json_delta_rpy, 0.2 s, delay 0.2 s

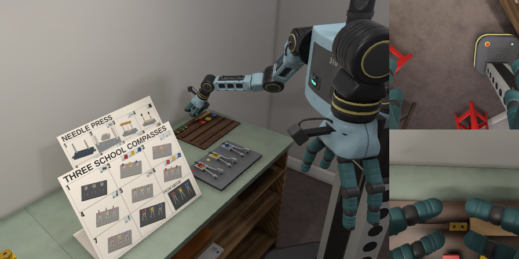R 418 -663 47, 33 -37 -87, -75 -66 -1, 18, tips 19 -17 109, 19 17 109, -19 17 109, -19 -17 109. L 352 447 469, 0 0 -100, 0 -100 0, 112, tips 19 66 131, 19 -66 131, -19 -66 131, -19 66 131. Base. Camera 622 794 814, -12 -85 -51, -98 17 -5

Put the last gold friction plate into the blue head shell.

{"right": {"position": {"x": 0.1, "y": 0.4, "z": -0.2}}}
